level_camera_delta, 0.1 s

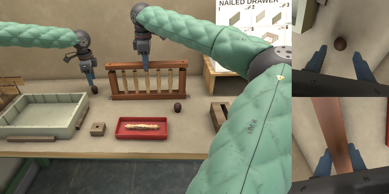R -27 382 761, 0 100 1, -7 1 -100, 33. L -308 480 830, 0 100 0, -9 0 100, 54. Camera 1360, -4 59 81, 100 7 0

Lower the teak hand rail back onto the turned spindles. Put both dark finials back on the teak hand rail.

R500505500500500500487 L500500500500500500500
